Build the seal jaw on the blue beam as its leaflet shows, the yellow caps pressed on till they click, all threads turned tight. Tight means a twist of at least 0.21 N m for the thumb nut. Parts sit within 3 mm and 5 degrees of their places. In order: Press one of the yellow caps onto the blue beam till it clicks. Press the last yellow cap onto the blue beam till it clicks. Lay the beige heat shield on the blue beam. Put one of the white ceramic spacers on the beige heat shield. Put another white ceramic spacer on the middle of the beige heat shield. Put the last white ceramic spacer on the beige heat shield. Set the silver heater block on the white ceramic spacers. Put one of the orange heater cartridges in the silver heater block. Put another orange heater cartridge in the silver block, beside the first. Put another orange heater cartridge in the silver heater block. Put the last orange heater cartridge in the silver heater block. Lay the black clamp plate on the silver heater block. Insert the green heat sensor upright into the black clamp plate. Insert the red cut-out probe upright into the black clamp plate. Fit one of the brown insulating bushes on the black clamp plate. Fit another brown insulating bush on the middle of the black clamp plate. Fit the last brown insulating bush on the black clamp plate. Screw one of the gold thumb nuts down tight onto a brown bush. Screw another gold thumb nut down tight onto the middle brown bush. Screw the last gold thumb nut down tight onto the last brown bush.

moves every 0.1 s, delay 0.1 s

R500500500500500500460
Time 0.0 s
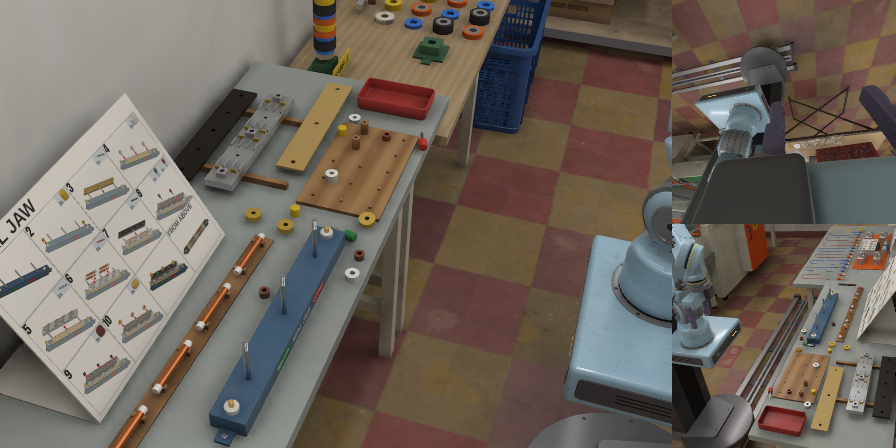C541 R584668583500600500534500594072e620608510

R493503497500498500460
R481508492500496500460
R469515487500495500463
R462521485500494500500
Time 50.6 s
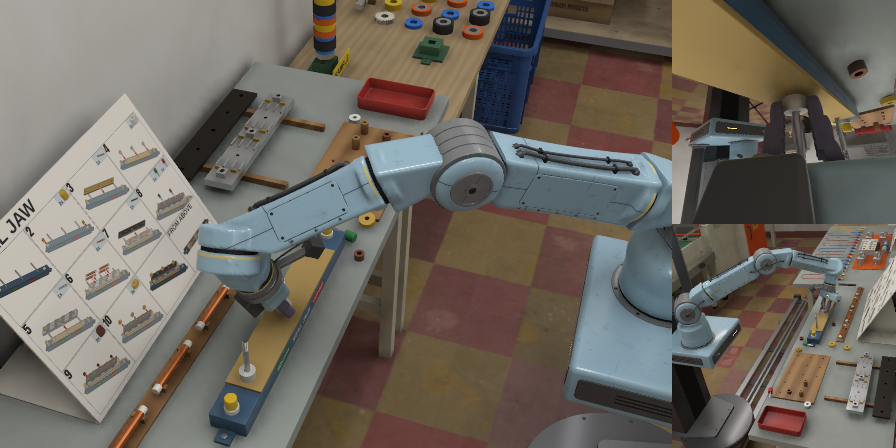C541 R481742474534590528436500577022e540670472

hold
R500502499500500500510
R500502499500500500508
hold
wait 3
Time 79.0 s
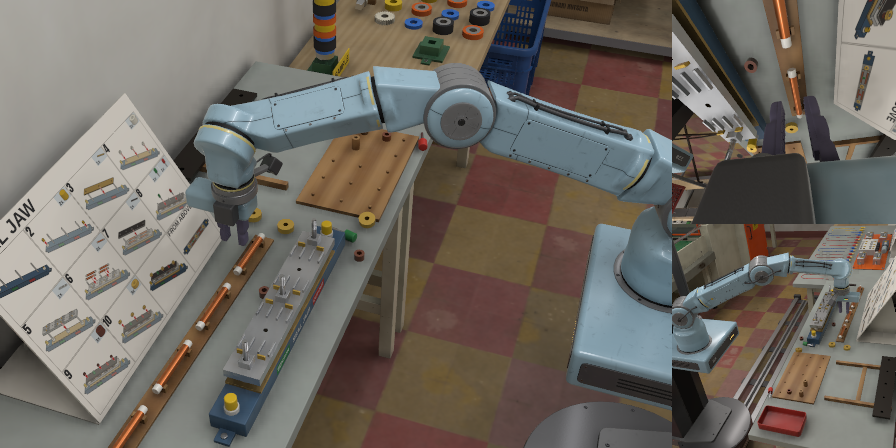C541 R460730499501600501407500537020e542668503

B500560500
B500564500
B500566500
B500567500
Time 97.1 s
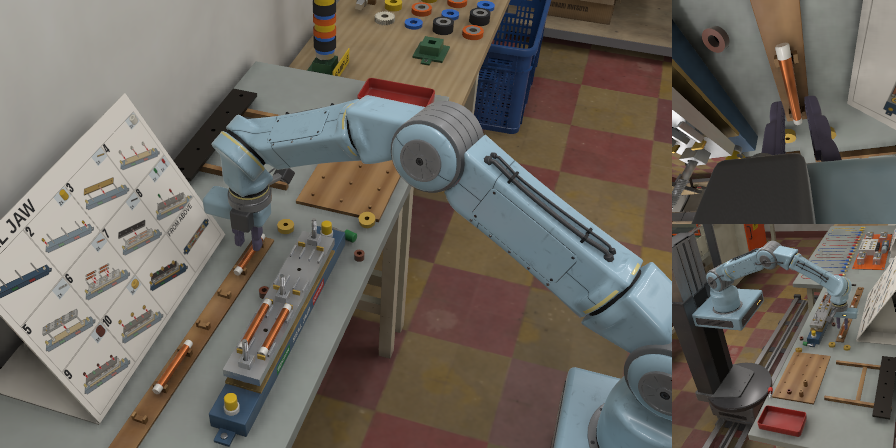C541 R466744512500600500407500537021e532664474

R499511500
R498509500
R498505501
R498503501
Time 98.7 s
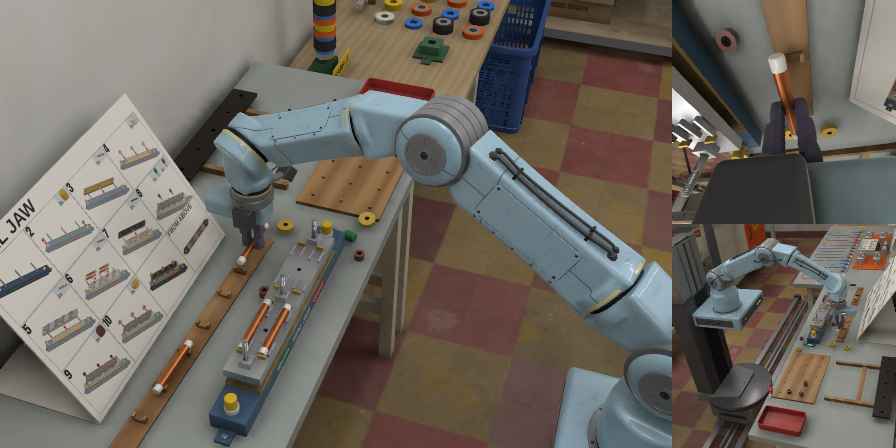C541 R467739510500600500407500537011e533661473

R520455482
R522458480
R523461478499499500500
R526470476
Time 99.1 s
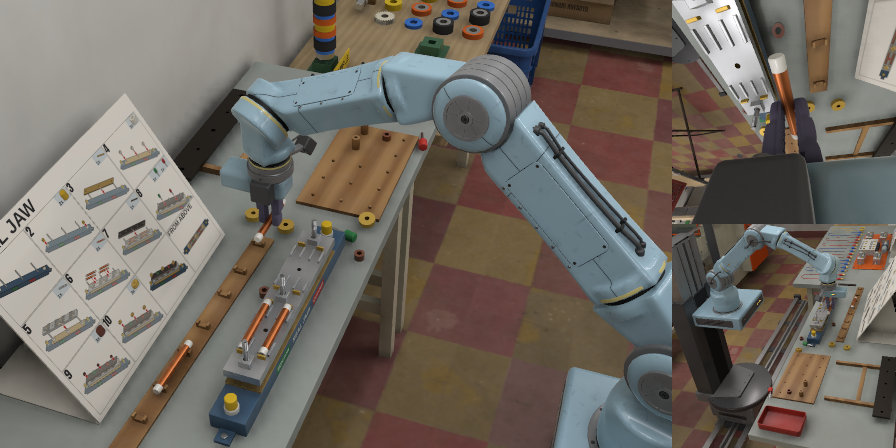C541 R475722503500600500407500537011e543643467

R528481474500499499500
R525502477500499499500
R519521482
R512531490500499500500
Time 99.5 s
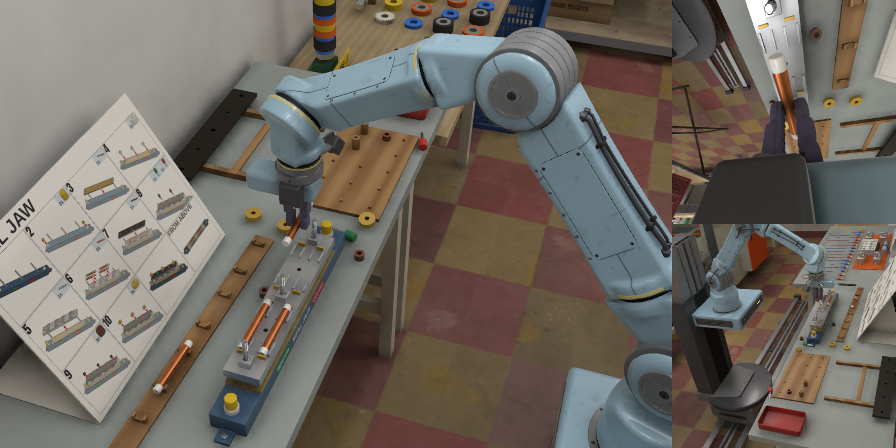C541 R488716492500600500406500535011e553630460

R506532494e493505501
R502528497
R501521499
R501516500
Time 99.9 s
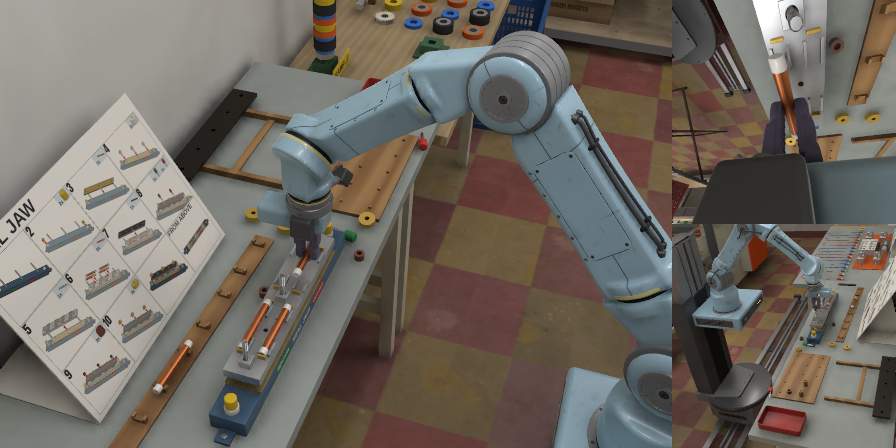C541 R490728490500600500406500534011e552631460

R500511500
R500505500
hold
R500500500
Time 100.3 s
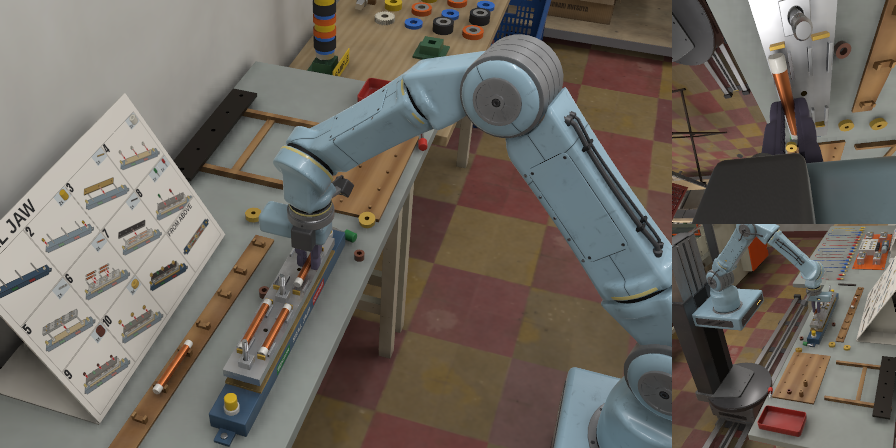C541 R490732490500600500406500534011e550633461

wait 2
R500502500
R499504501
R499505501
R500506500
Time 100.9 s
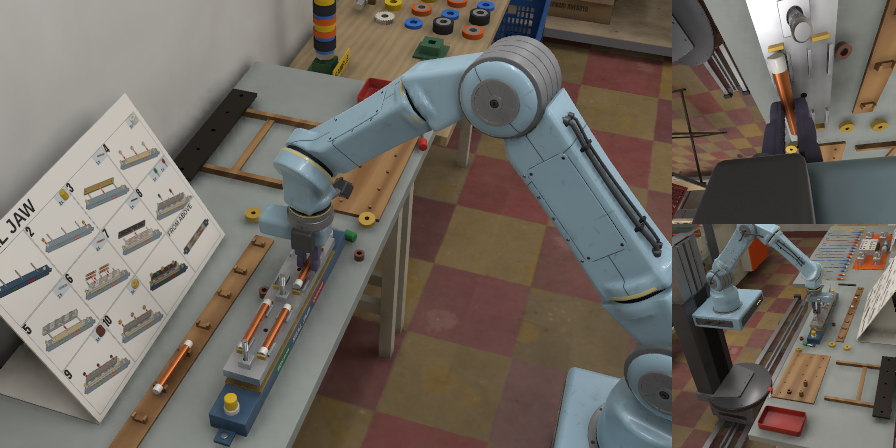C541 R490734490500600500406500534011e550634461

R500506500
R500505500
R500503500
hold
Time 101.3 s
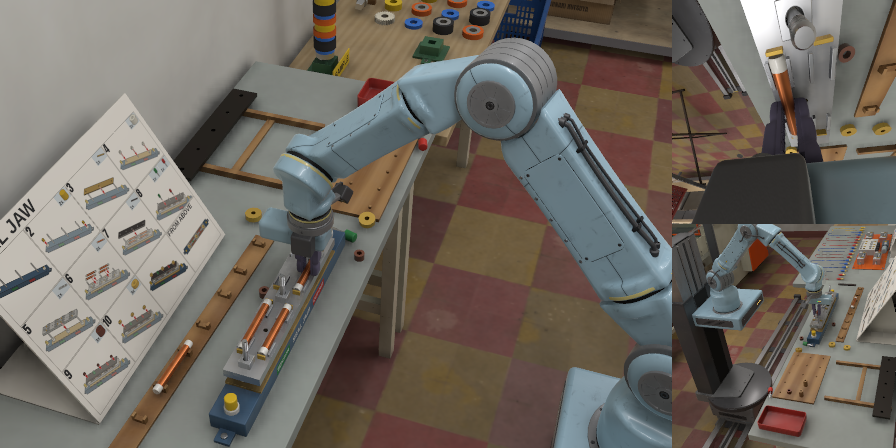C541 R490736490500600500406500534011e549635462

hold
R500501500500500500510
R500501500500500500507
hold
hold
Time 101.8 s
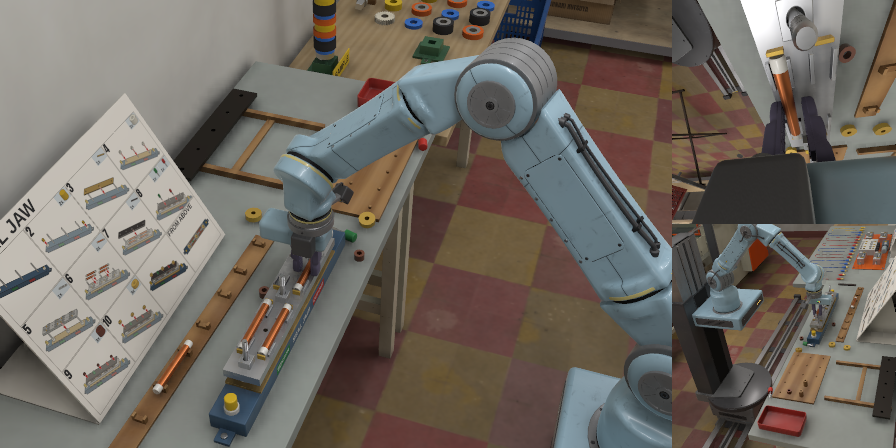C541 R490736490500600500406500534018e549635462

R500499500
R501496499
R501488499
R499477498
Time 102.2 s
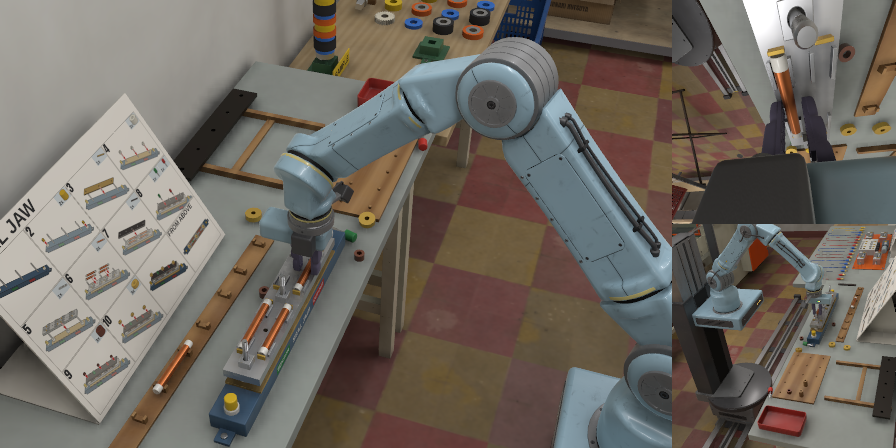C541 R490735490500600500406500534018e549634462

R493470494
R483466487
R473473479500501499503
R464487474
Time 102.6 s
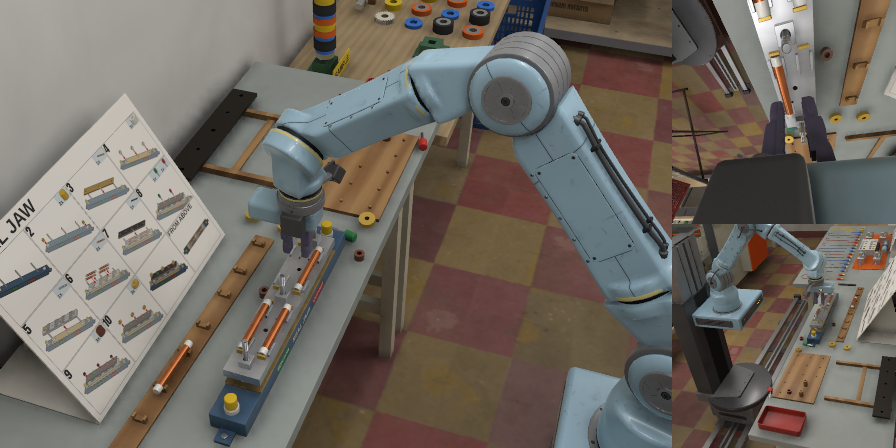C541 R485722485500600500406500534018e551631458

R460500471
R459509469500501500500
R460515469
R460519470
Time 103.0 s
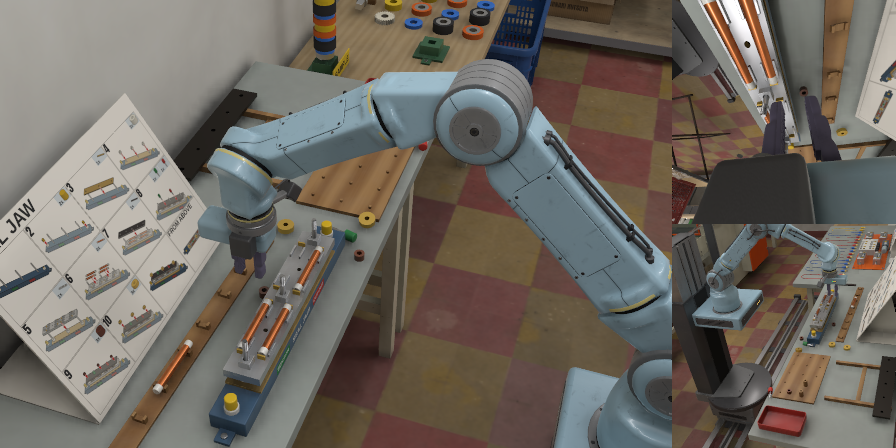C541 R470721474501600500407501536021e541636452

R460522471
R461524472500501501500
R466525474
R469525477500501500500
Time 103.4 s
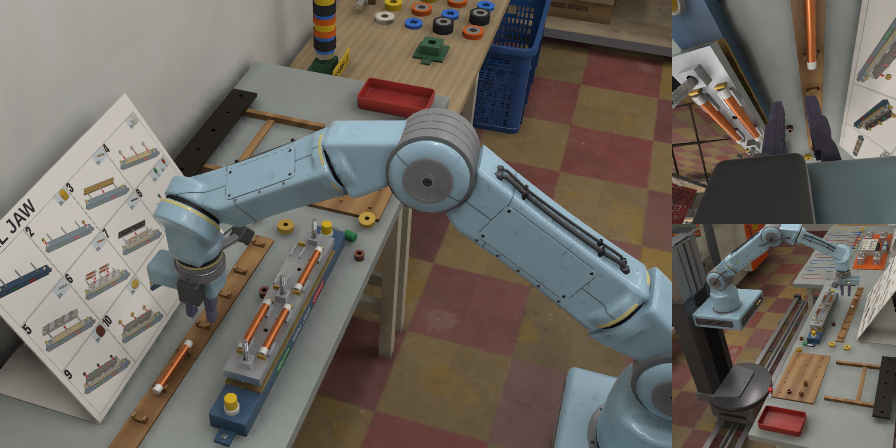C541 R451732459501600500407500537021e527649446

R475523482
R483518488
R491511493
R496505497
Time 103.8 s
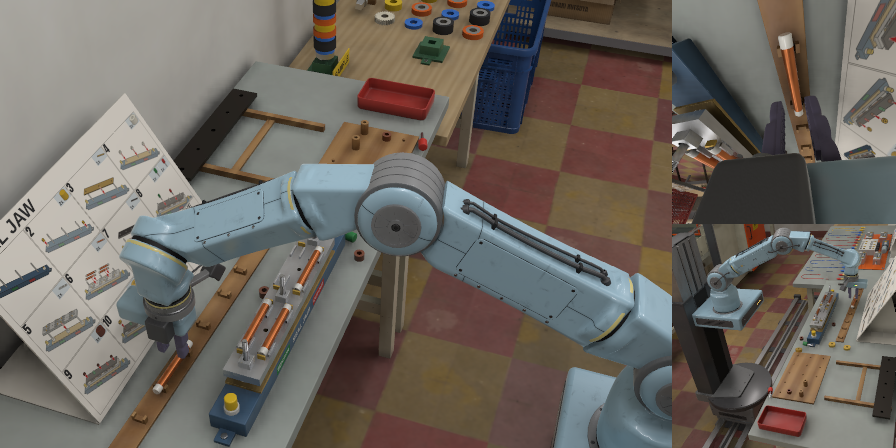C541 R442741452501600500407501537021e518661442

hold
hold
R500500500
R500502500
R500506500
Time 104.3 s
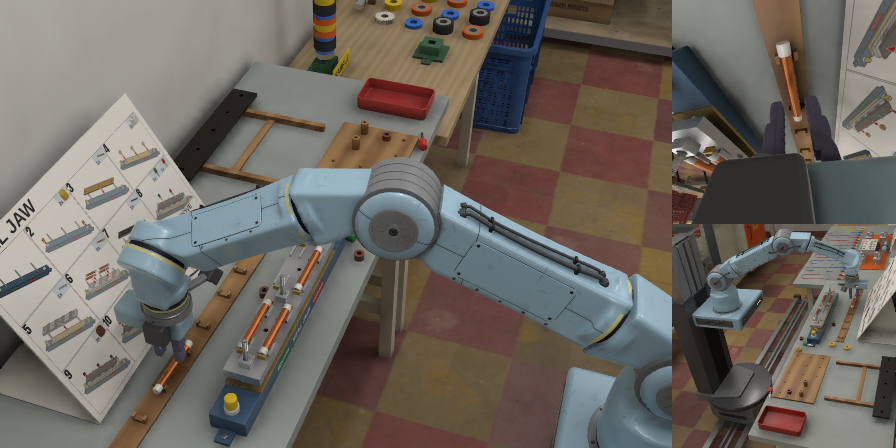C541 R441742452501600500407501537021e517663441

R500509500
R500511500
R499511500500501501500
R498510501
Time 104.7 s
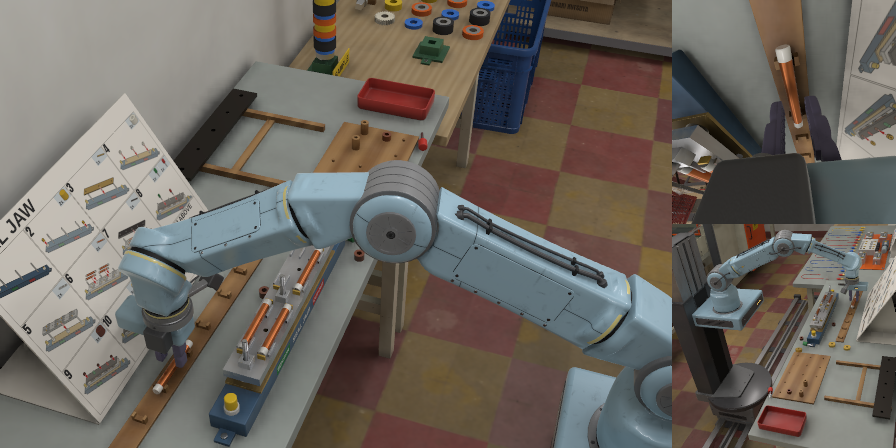C541 R441745452501600500407501537021e517664442

R498507501500500500500
R498504501
hold
hold
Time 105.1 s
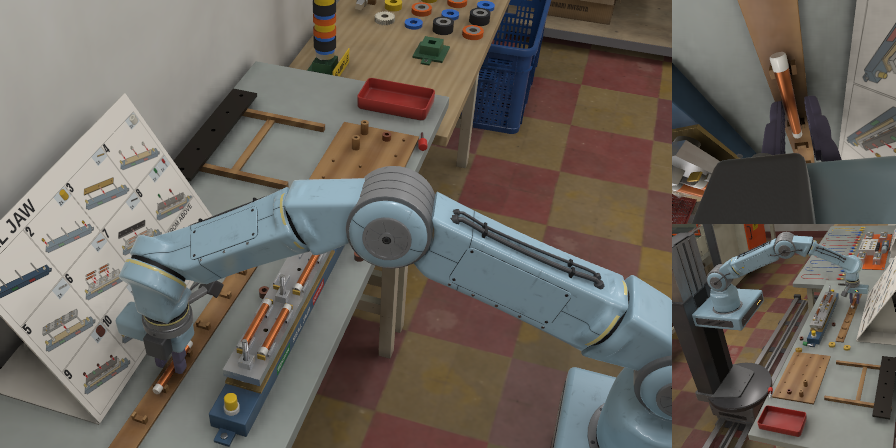C541 R441748452500600500407500538021e516667442

R500500500500500500485
hold
hold
hold
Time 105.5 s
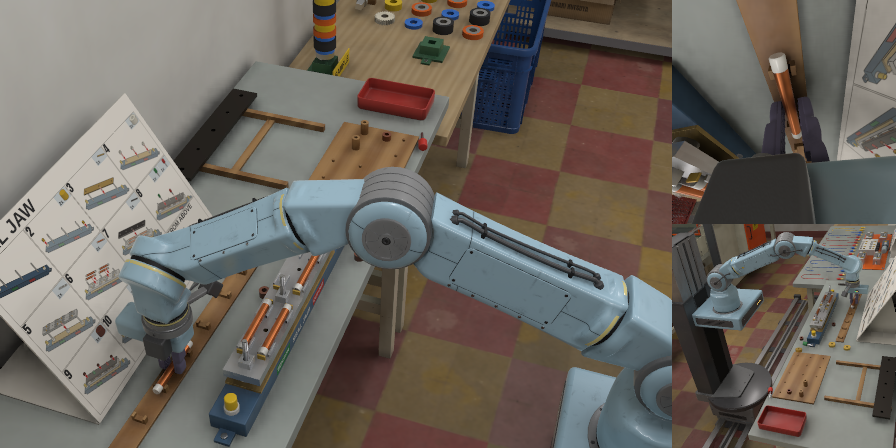C541 R441749452500600500407500538011e516667442

R500499501
R503493505
R507485511
R514479521
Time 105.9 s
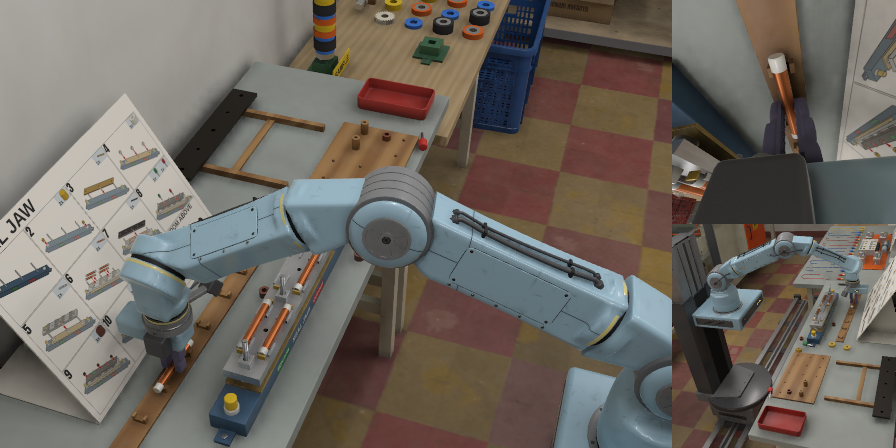C541 R441748452501600500407500538011e516666442

R520478531500499500500
R526478539
R529481540499499500500
R531484539
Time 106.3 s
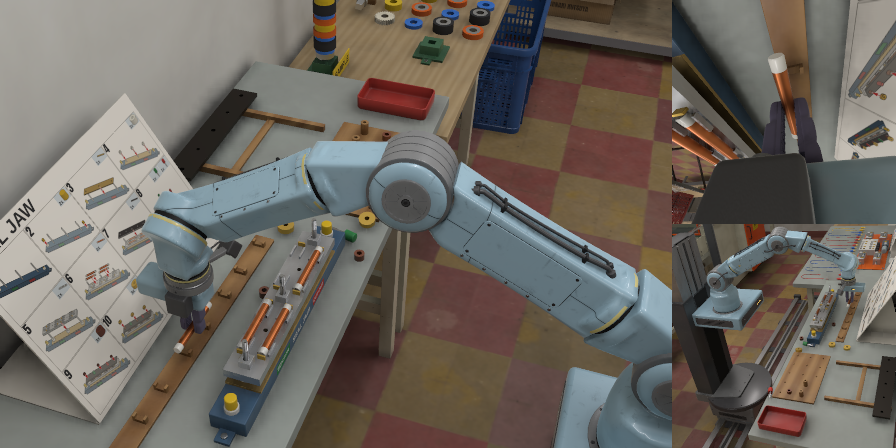C541 R449738466500600500407500537011e523656449

R533486539500499499500
R536488538
R537490534500499500500
R537493527500499500500
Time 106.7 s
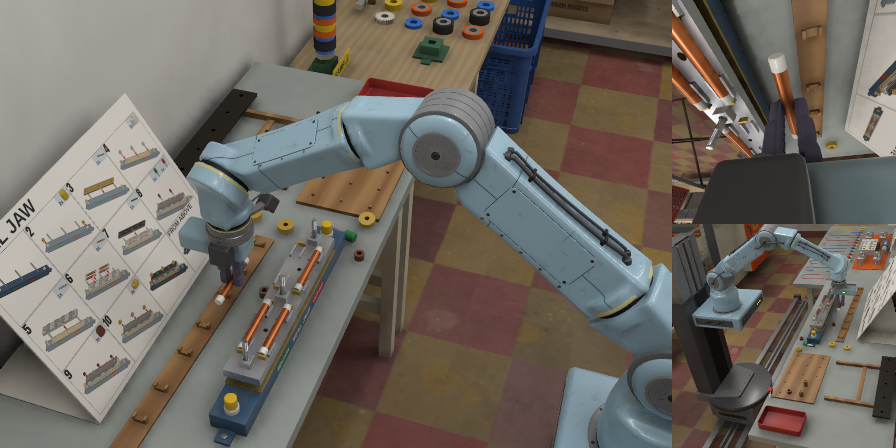C541 R463732483501600500407501536011e534648459

R536496520500499500500
R531500512
R525503505
R515506500
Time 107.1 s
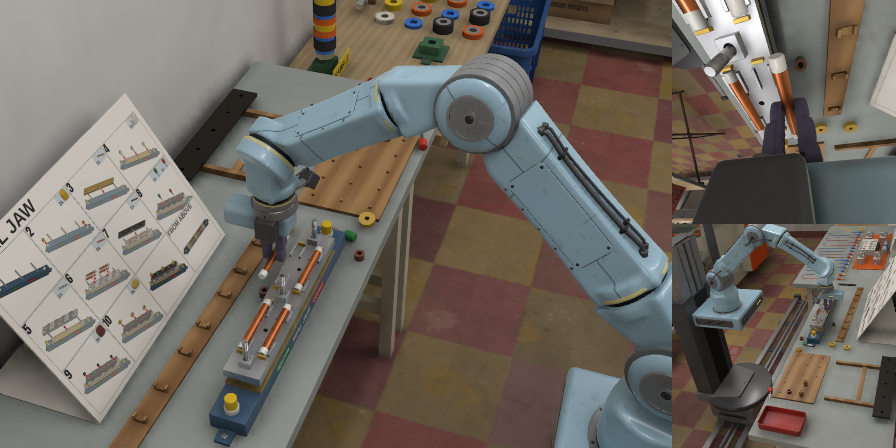C541 R478730492500600500406500535011e544640463

R507506499
R502504499
hold
hold
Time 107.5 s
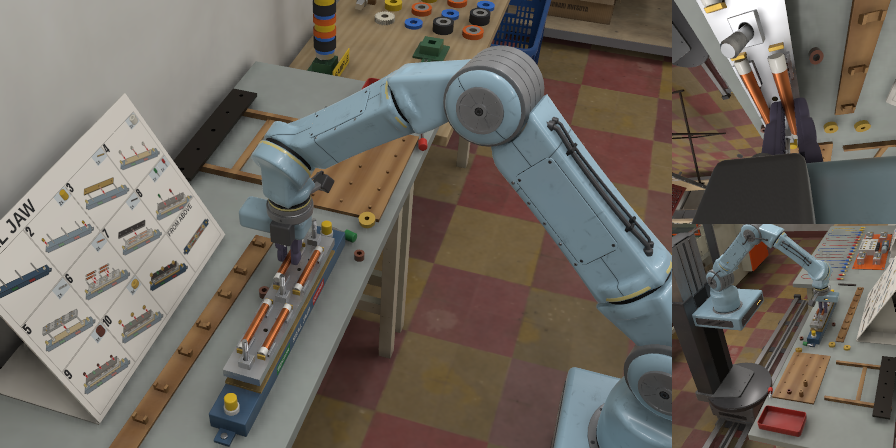C541 R483732492500600500406500534011e546638464

hold
R500501500
R500502501
R500503501
R500503500
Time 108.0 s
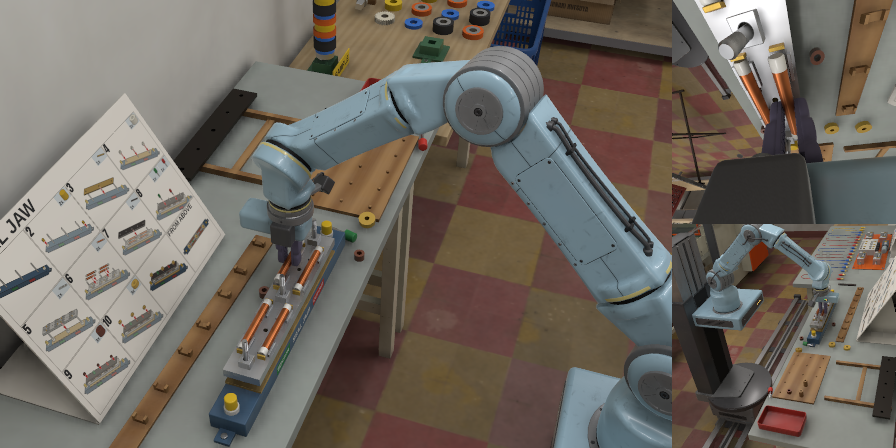C541 R483733492500600500406500535011e546638464

R500504500
R499505500
R500505500
R500504500
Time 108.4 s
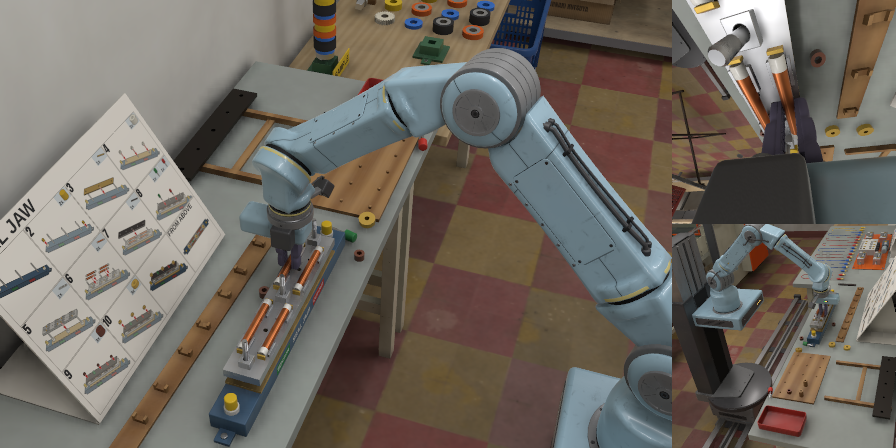C541 R482735492500600500406501535011e545639464

hold
hold
R500502500500499500510
R500502500500499500507
hold
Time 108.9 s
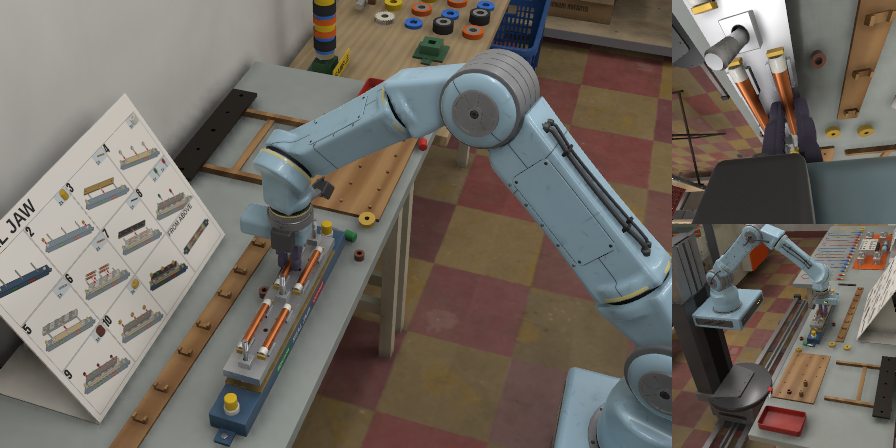C541 R483736492500600500406500534011e545640464

hold
R500499500
R501497500
R501491500500500501500
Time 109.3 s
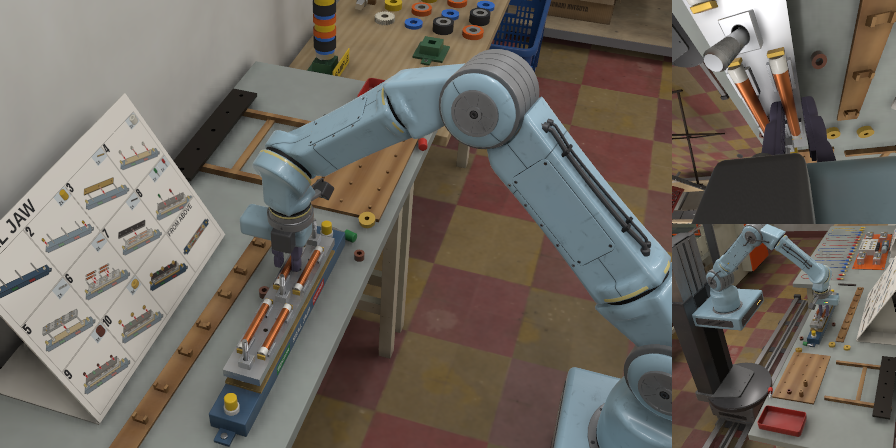C541 R483736492500600500406500534018e545640465

R500484502501500502500
R497476505502500504506
R495469510502501506500
R493466513503501508500
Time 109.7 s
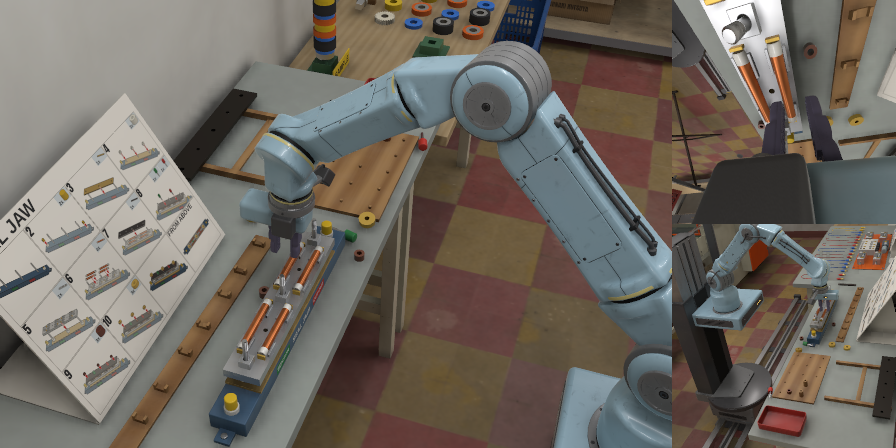C541 R482730493497600501406497534021e548636463

R493468514503500509500
R493474512503499508500
R495482511503500506500
R496490506502500505500
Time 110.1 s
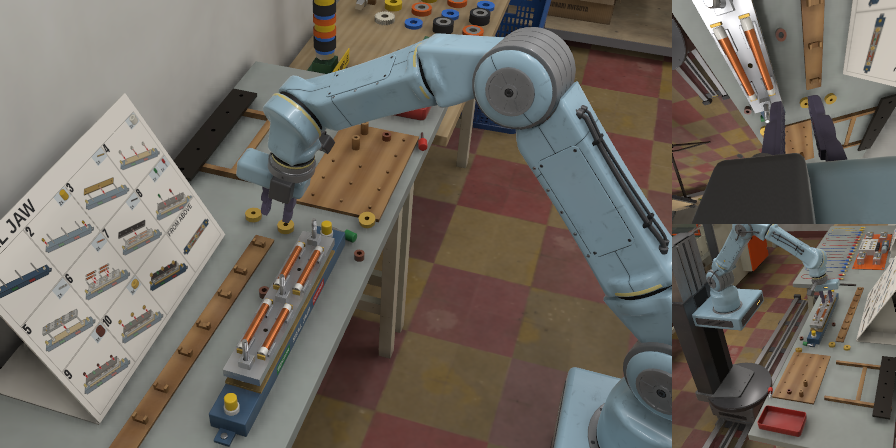C541 R479715500484599506407483534024e554632463

R498497503
hold
hold
R500500499
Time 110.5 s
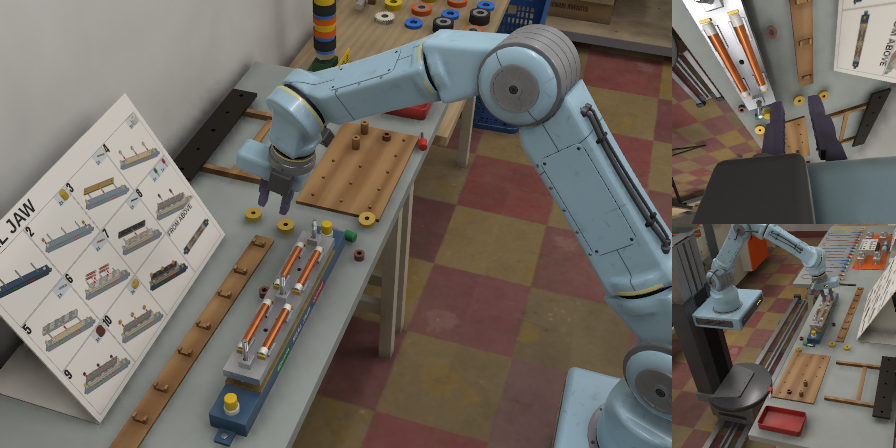C541 R478714501481598507408479534024e555631463

hold
B500499500
B500494500
B500484500
B500473500
B500462500
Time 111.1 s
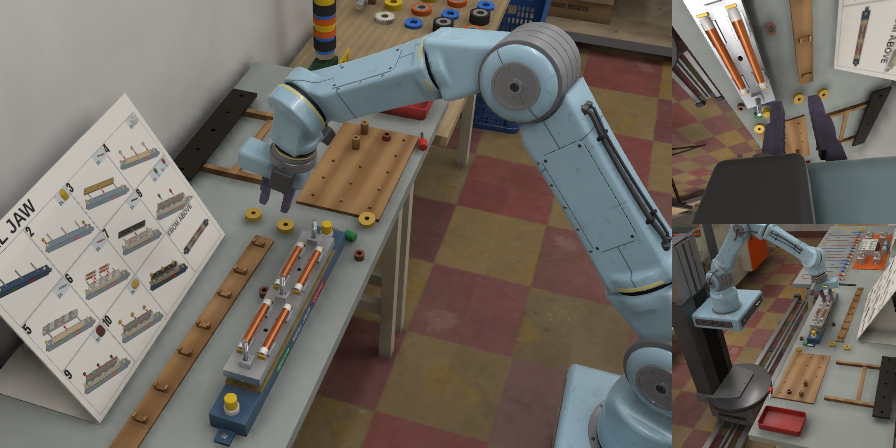C541 R479714502481598507408479533024e556631466

B500453500
B500446500
B500441500
B500437500
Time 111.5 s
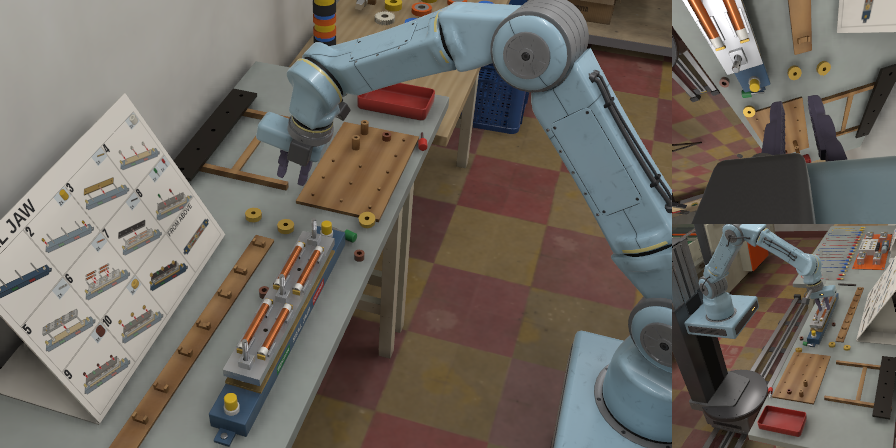C541 R485714519481598507408479533024e563631484

B499437500
B499439500
B500441500
B500446500
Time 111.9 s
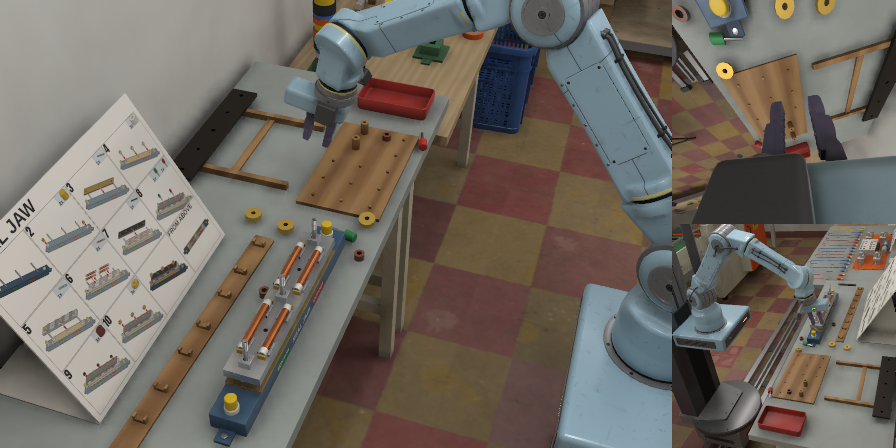C541 R495713548481598507408479533024e572631510

B500452500
B500462500
B500472500
B500482500
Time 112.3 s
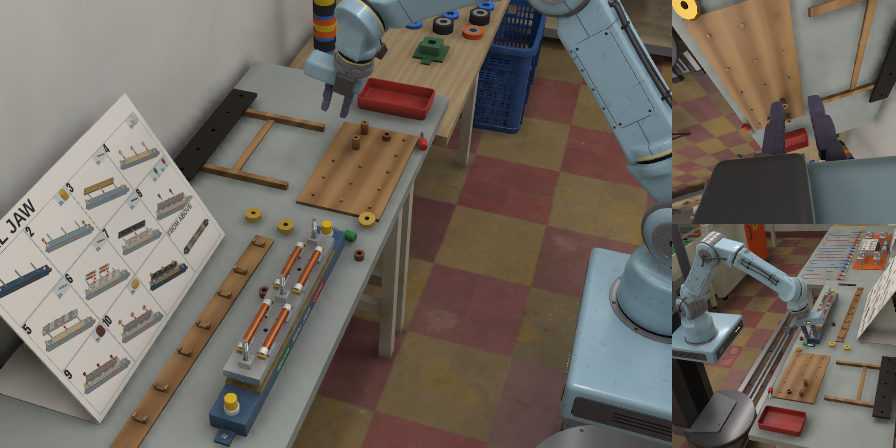C541 R503714568481598507408479534024e579631530

B500492500
hold
hold
hold
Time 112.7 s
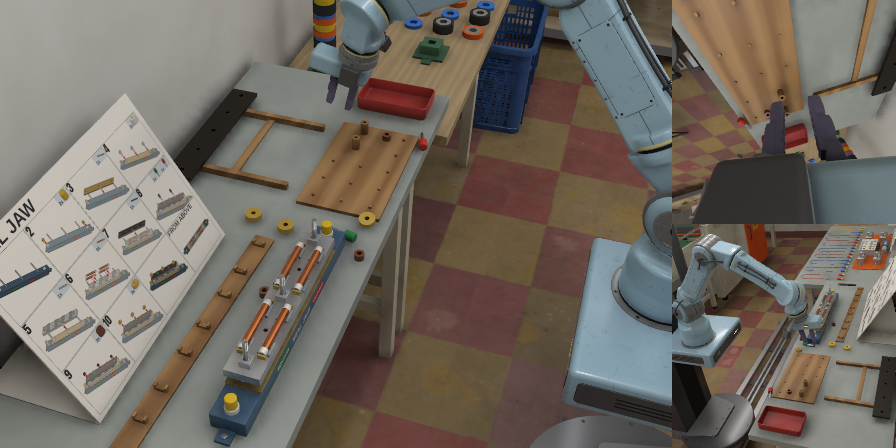C541 R504714572481598507408479534024e581631535

hold
R489502505502500505500
R477505512504500510500
R466513518505500513500
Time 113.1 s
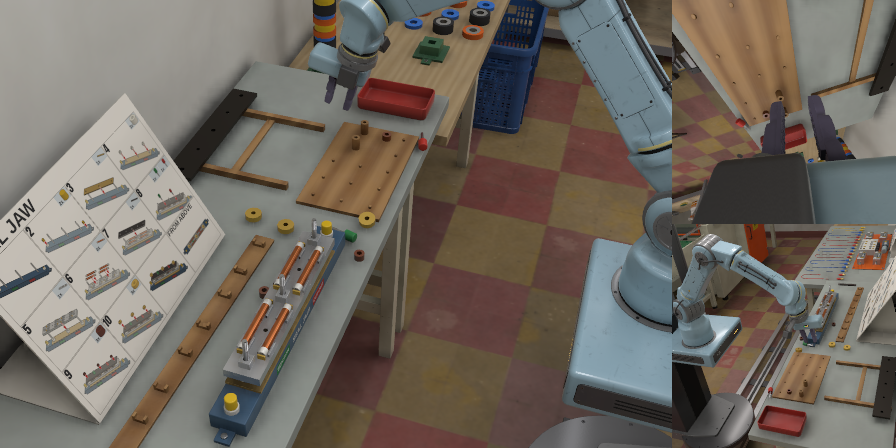C541 R502714573478597508409476533024e580631535

R459520521506500515500
R456525522506500516500
R455527522506500516500
R456528522506500515500
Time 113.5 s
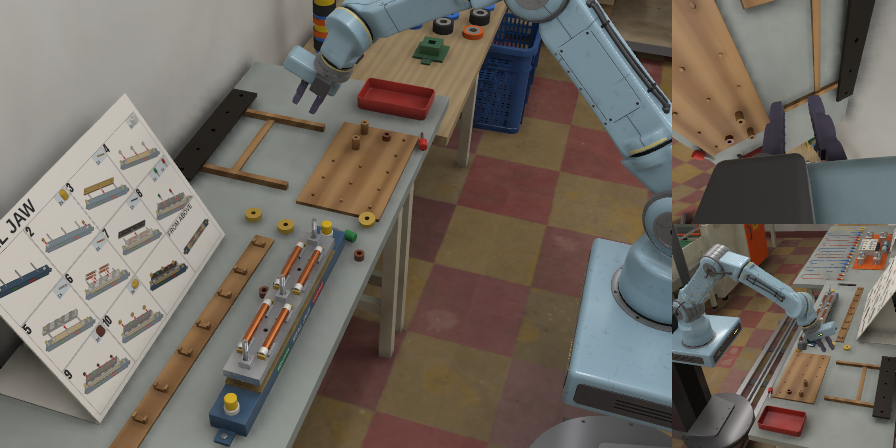C541 R485722581458589515416455530024e574641541

R457529522506500515500
R458530522506500515500
R459530521506500515500
R463529519505500515500
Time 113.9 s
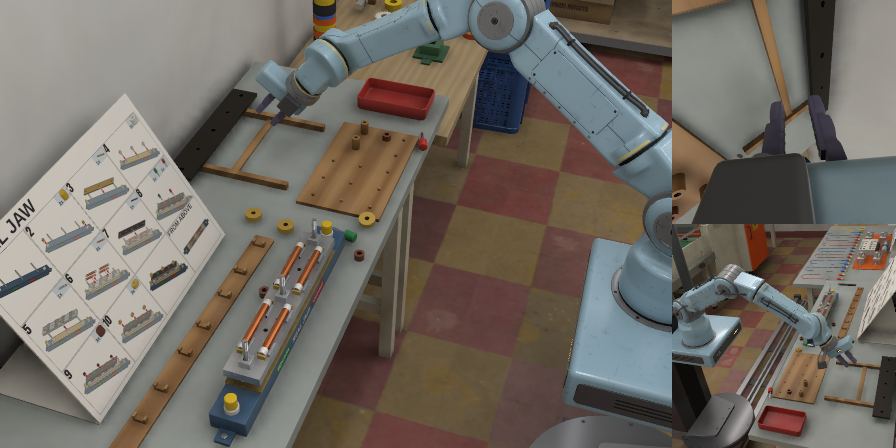C541 R467734590440577522428436526024e564658548

R469526516505500513500
R477521513504501511500
R484516507503500508500
R493509504502500505500
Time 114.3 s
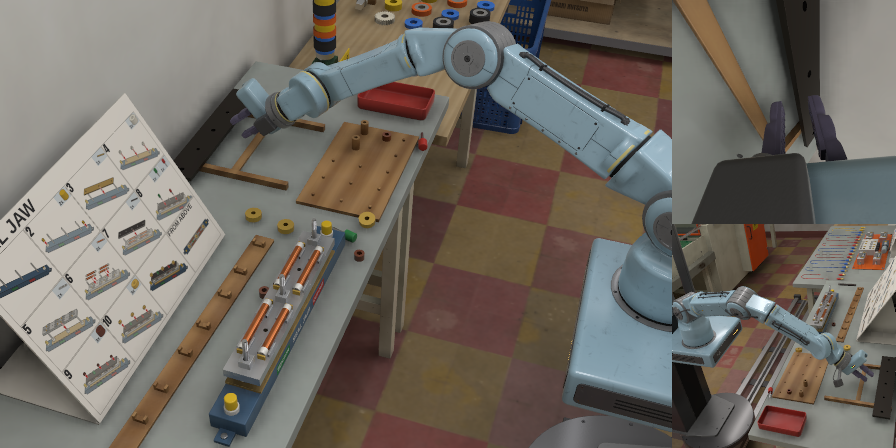C541 R453745597427563527441422522024e557678553

hold
hold
hold
R499500500
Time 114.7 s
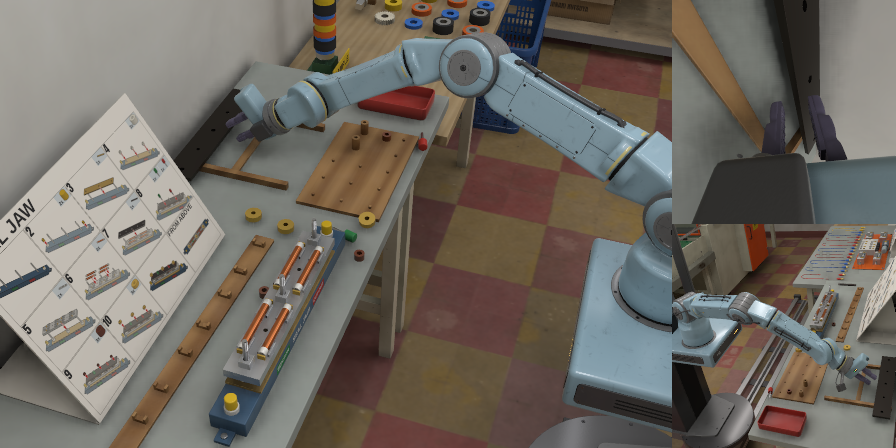C541 R451748598424559528445419520024e557681554

hold
R497501500
R493503502
R490504503
R489504503
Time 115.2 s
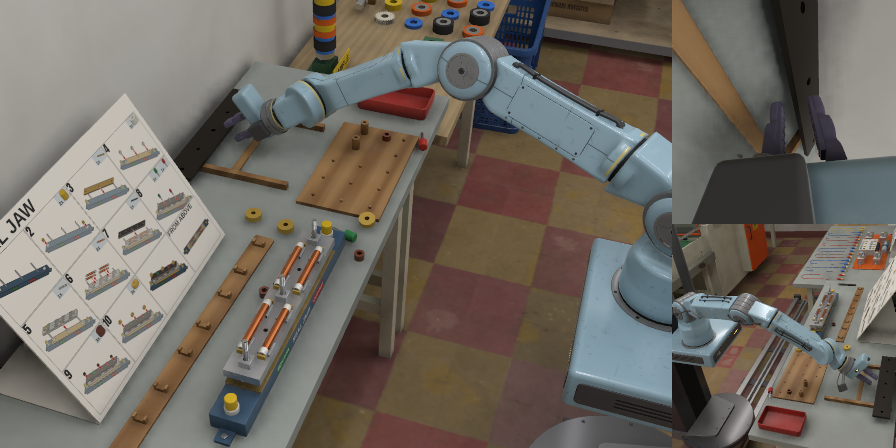C541 R450748598424559528445419520024e556683554

R491502503
R493503503
R495502503
R496502502
